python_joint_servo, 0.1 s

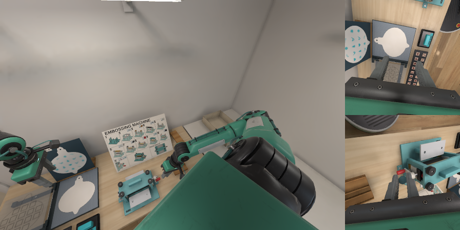R joints 19 68 -64 127 48 -46 73, 355 -232 136, 18 41 -89, 21 87 44, 17. L joints 101 33 -115 96 -82 70 -48, 608 157 333, 0 0 -100, -95 31 0, 59. Torso joints 864. Base. Camera 116 -59 843, 54 -52 -66, -69 -73 0
right.servo_j([0.324, 1.186, -1.119, 2.223, 0.843, -0.802, 1.278])
right.gripper.move(0.017)
left.servo_j([1.771, 0.571, -2.009, 1.679, -1.436, 1.226, -0.834])
left.gripper.move(0.059)
torso.move(0.864)
base.move(0.000, 0.000, 0.000)

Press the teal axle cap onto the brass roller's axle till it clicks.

right.servo_j([0.335, 1.218, -1.139, 2.202, 0.895, -0.673, 1.077])
right.gripper.move(0.000)
